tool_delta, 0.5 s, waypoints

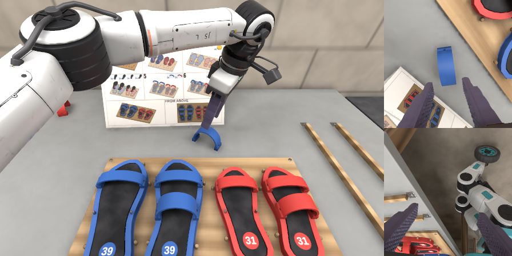R 566 334 -95, -57 79 23, -37 0 -93, 103. L 54 331 417, -22 97 13, -50 0 -87, 50. Base. Camera 437, 0 66 75, 100 0 0

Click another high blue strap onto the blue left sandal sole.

R500500500 L505500549499500501500 B500500500
